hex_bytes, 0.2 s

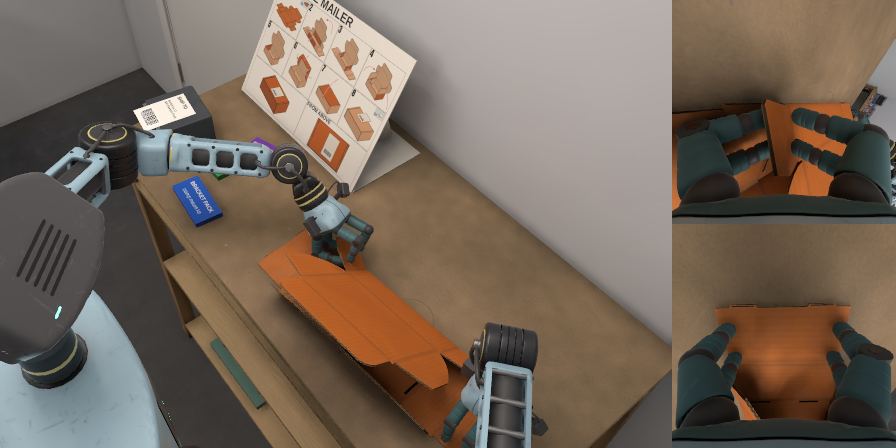R 223 1003 426, 0 100 0, -75 0 -67, 101, tips 18 -58 131, 19 59 131, -19 58 131, -19 -59 131. L 30 996 730, 53 72 -45, 68 -68 -27, 12, tips 19 14 109, 19 -14 108, -19 -14 109, -19 14 109. Base. Camera 1018, 0 77 64, 100 0 0

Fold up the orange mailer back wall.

8008008008008008001008008008008008008008007EF8098008008008088458167C57D0501ECC80080C8008007F27FC8007EE8018008037F6800800800
